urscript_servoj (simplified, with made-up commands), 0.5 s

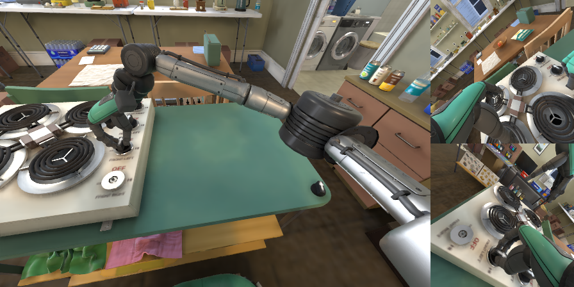R joints 95 8 -74 78 92 -66 -23, 503 167 896, 0 3 -100, 2 100 3, 8, tips 15 35 124, 23 58 125, 6 58 125, -10 43 56, -22 42 51. L joints 89 82 -47 109 81 -84 25, 515 379 1025, 0 0 -100, -100 0 0, 96, tips 15 12 123, 21 -106 124, 4 -106 125, -13 -107 122, -28 -104 102. Torso joints 155. Base. Head -10 33. Camera 190 -16 1194, 67 -14 -73, -17 -99 4
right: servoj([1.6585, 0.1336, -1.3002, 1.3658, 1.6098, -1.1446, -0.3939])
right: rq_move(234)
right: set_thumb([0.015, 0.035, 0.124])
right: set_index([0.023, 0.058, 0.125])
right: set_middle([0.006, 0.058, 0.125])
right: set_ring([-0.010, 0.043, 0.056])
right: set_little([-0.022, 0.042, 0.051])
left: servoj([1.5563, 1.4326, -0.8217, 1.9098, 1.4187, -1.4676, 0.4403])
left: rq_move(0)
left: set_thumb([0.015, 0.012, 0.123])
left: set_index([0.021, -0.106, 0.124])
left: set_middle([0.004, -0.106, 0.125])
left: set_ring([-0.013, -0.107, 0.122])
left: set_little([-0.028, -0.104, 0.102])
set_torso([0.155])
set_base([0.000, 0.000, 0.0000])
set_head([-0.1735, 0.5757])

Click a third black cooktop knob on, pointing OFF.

right: servoj([1.6429, 0.1287, -1.3059, 1.3537, 1.6043, -1.1424, -0.4034])
right: rq_move(255)
right: set_thumb([0.016, 0.049, 0.119])
right: set_index([0.022, 0.052, 0.123])
right: set_middle([0.005, 0.051, 0.122])
right: set_ring([-0.011, 0.043, 0.055])
right: set_little([-0.021, 0.041, 0.051])
left: servoj([1.5587, 1.4268, -0.8209, 1.9010, 1.4174, -1.4711, 0.4360])
set_torso([0.154])
set_base([0.000, 0.000, -0.0001])
